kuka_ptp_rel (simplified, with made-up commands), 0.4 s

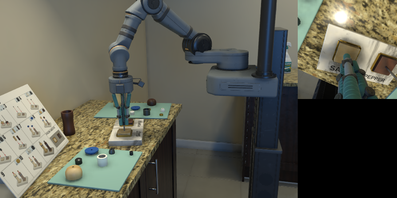R joints -4 -36 44 108 -9 33 -47, 497 242 84, 0 -1 -100, 98 -20 0, 12. Torso joints 918. Base. Camera 35 1336 512, 29 -92 -27, -96 -29 -4

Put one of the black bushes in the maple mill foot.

PTP_REL {A1 0.06, A2 -0.08, A3 0.08, A4 0.05, A5 0.05, A6 -0.23, A7 -0.37}
GRIP(24.4)
